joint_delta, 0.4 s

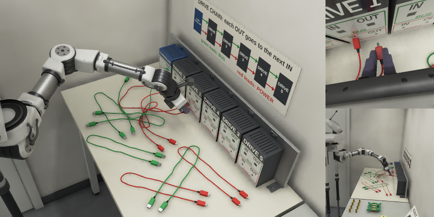R joints -56 99 98 96 -76 -59 -50, 882 85 84, 51 2 -86, 5 -100 1, 14. Torso joints 616. Base. Camera 337 -820 1053, 32 66 -68, 90 -43 1

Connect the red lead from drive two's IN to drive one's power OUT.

R518479526473522523498486 B500500500
